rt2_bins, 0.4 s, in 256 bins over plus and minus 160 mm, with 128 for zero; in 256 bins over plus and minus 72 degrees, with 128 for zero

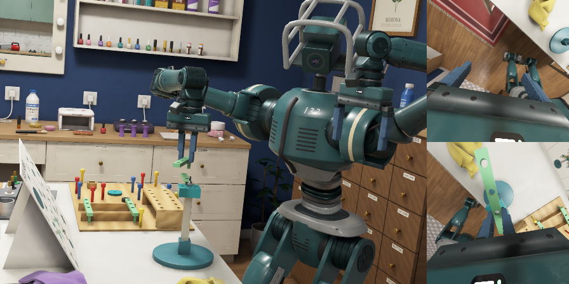R 441 -78 291, 3 5 -100, 64 -77 -2, 17. L 297 349 418, 0 0 -100, 0 -100 0, 110. Base. Camera 1362 1087 603, -65 -74 -17, -76 64 10

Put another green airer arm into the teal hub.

0 130 158 111 127 126 157 255 128 128 128 128 128 128 0 128 128 128
